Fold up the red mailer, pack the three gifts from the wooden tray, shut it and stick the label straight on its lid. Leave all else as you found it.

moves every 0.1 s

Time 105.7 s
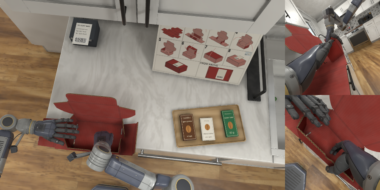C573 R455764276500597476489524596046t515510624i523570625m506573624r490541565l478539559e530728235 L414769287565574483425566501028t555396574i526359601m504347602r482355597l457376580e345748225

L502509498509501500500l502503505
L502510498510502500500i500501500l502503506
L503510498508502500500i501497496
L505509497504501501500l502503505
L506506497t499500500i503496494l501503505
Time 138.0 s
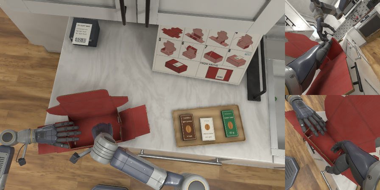C573 R459743280509597479461523589059t515510624i524584625m506584625r490540566l478539560e537703238 L417770287567573513426568500028t555396574i529358599m504347602r482355597l460379587e347757210

R501498499 L502504499500500502500i499501502l500501501
R501495500501499501500 L503508499500500504500t500500501i500501501
R507493498503496502500 L503510499i500502502l501500501
R517493492506490503500 L503509498500501503500l501501501
R525495487509486505500 Ll500501502
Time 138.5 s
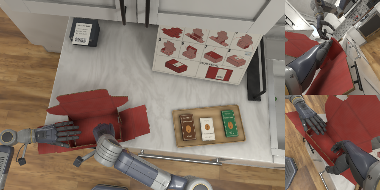C573 R463741279508598484454518587059t515510624i524584625m506584625r490540566l478539560e542704234 L417770288566574513425567499030t555396575i524356596m504347602r482355597l461377585e347756211

R529498485510485505500 Li504503503l500501502
R529500486510486505500e532520459 Lt499500500i505504504l500502502
R528500487510486505500e528521456 Li505503502l500504505
R527500487510485505500e523524454 Lt499499499i506504503l500506506
R527501488510485506500 Li506502501l499503502
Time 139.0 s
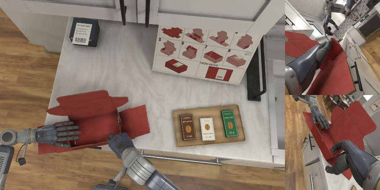C573 R478740272500600505431496572060t515510624i524584625m506584625r490540566l478539560e558716211 L417770288566574512426567500030t555396575i524356597m504347602r482355597l461377586e347756211

R528502491510485506500 Li507502501l499504504
R528503495510486505500 Li507503502l498501501
R528504498511486505500 Li507502500
R529505500511486506500 Li507502501
R529506503511487507500 Lt499500500i507501499
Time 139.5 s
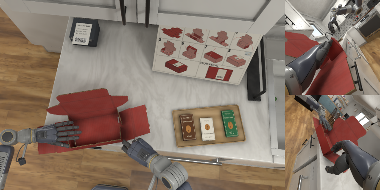C573 R492742270485596523416475549060t515510624i524584625m506584625r490540566l478539560e559732188 L417770288566574512426567499030t556396574i526356596m504347602r482355597l460377585e347756211

R529507504511487506500 Li507501499l500502502
R528507504512486506500e491517489 Li506500497
R528506504512486506500 Li506500498
R529507505511487506500 Lt498499500i505500497l500503503
R528507505511487506500 Li502503501
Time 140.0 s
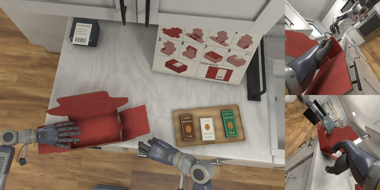C573 R507745273465586537412456519060t515510624i524584625m506584625r490540566l478539560e553742183 L418771287566574512425566500031t556396573i532354591m504347602r482355597l460376583e347757211

R526507508512487507500 Lt497500501i502502502
R524508512511487507500 Lt497500502i501503503
R520510519511487507500 Li500501503
R514512529510487508500e498487540 Lt497500502i500502503l500504504
R507512536509489508500e495483548 Lt497500502i499502504
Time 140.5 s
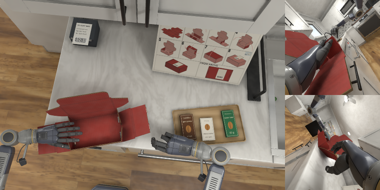C573 R518750282443571542419443487060t515510624i524584625m506584625r490540566l478539560e551741196 L418771287566574513425566501030t556396574i531354592m504347602r482355597l460377584e347757211

R502512538507491506500e490481551 Li499503504l500503504
R498512537505493505500e485478552 Lt497500502i498503504l500502503
R493511536503496502500 Li498503504
R490509533502498500500 Li498503504l501504505
R492505520 Li499502504
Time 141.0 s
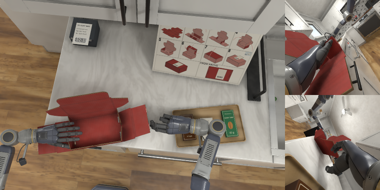C573 R516755303433562541427438472060t515510624i524584625m506584625r490540566l478539560e542729224 L418771287566574512425566501030t555396575i527356595m504347602r482355597l460376584e347757211

hold
Li500503504l500505505
Ll500505505
Lt499499500i502504505
Li502503504
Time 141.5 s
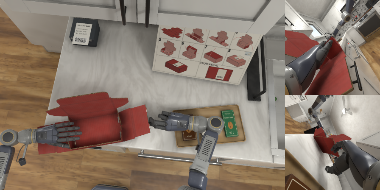C573 R515755304433562541426439472060t515510624i524584625m506584625r490540566l478539560e541728226 L418771287566574513425566501030t555396576i525356596m504347602r482355597l460378585e347757211

hold
R495497498t500503500i500499500m500499500 Lt497499499i503504505
R486491496500498499500t500508500i500496500m500497499r500500499l501500499 Lt500499499
R480487495500497498500t500503500i500499500m500499500r499500500l501500500 Ll499504505
R477486494500497498500t500507500i500496500m500497500r500500499l500500499 L502507499i503505506
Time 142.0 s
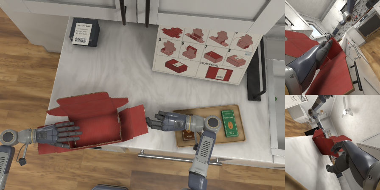C573 R510752303433563539426440471052t515515624i524582625m506581625r490540566l479539559e542731223 L418771287566574513425566500030t555396575i525355596m504347602r482355597l461378586e347757211

R476486494500497498500t500498500i500498500r500500501l500500501 Li504505506l499503504
R476486495501497498500e502501496 Ll500503503
R477486496501497498500m501500500 Li504505505l500504504
R479486496500497498500 Li504505506l500503503
R480487497500497498500 Li504504505l499504504
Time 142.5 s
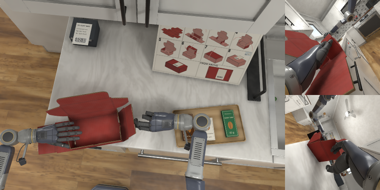C573 R498745301433565536425442466052t515513624i523580625m506580625r490540566l479539560e543732221 L418771287566574512425566500029t556396574i526356597m504347602r482355597l461377585e347756211

R480489497501497499500 L502507498500500503500i504505505
R480491497501497499500 Li504505505
R481492497500497498500 Lt498499500
R485494497500497499500 Li504504504
Li504504504
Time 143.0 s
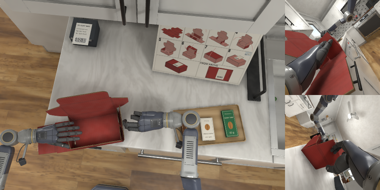C573 R488740300433567533426445462052t515513624i523580625m506580625r490540566l479539560e542732222 L418771287566574513425566500029t556396574i527357597m504347602r482355597l460377585e347756211

Rm500501500 Lt500500501
Ll499503504
Li503504504
Lt498500501l500503503
Ll500505505
